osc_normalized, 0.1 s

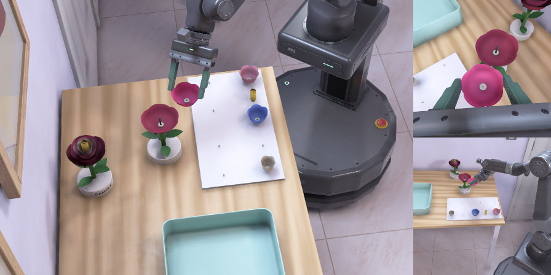R 660 -125 172, 63 12 -76, 19 -98 0, 71. Camera 1585 596 1477, -50 -36 -79, -54 84 -4

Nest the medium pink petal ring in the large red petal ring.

[0.115, -0.026, 0.049, -0.001, -0.004, -0.059, -0.19]
